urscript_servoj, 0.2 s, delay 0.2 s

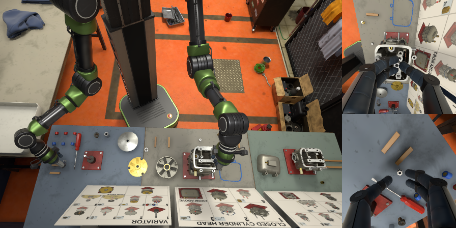R joints 67 11 82 40 -90 95, 324 -618 50, 0 0 -100, -94 -33 0, 25, tips 0 -22 145, 12 20 147, -12 20 147. L joints -16 39 77 11 -77 165, 707 18 274, 0 0 -100, 84 -54 0, 0, tips 0 8 145, 12 -9 146, -12 -8 146. Torso joints 712. Base. Camera 740 -253 1080, -34 23 -91, 48 88 4
servoj([1.1767, 0.1962, 1.4312, 0.6999, -1.5750, 1.6515]) # right
rq_move(204) # right
set_thumb([0.000, -0.022, 0.145]) # right
set_index([0.012, 0.020, 0.147]) # right
set_middle([-0.012, 0.020, 0.147]) # right
servoj([-0.2817, 0.6741, 1.3464, 0.1872, -1.3478, 2.8758]) # left
rq_move(255) # left
set_thumb([0.000, 0.008, 0.145]) # left
set_index([0.012, -0.009, 0.146]) # left
set_middle([-0.012, -0.008, 0.146]) # left
set_torso([0.712])
set_base([0.000, 0.000, 0.0000])

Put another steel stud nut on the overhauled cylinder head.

rq_move(202) # right
set_thumb([0.000, -0.022, 0.146]) # right
set_index([0.012, 0.021, 0.147]) # right
set_middle([-0.012, 0.021, 0.147]) # right
servoj([-0.2867, 0.6763, 1.3057, 0.1855, -1.3074, 2.8726]) # left
set_thumb([0.000, 0.002, 0.143]) # left
set_index([0.012, -0.003, 0.145]) # left
set_middle([-0.012, -0.002, 0.145]) # left
set_base([0.000, 0.000, 0.0003])
